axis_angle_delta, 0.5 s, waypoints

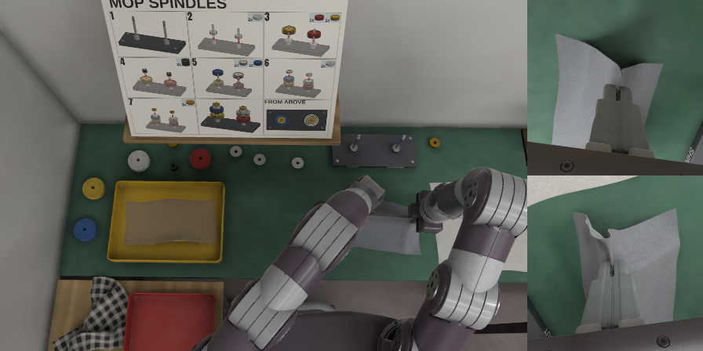R 371 -311 86, 7 -1 -100, -99 15 -7, 2. L 398 -139 83, 6 -1 -100, 99 -15 6, 2. Base. Camera 108 96 1287, 32 -2 -95, -7 -100 -1

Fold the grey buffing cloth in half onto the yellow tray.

right position: 0.4 1.7 4.9; rotation: -0.15 -0.99 0.00 6.5; gripper: 0.1
left position: 0.3 1.8 4.9; rotation: -0.17 -0.98 -0.07 6.5; gripper: 0.1
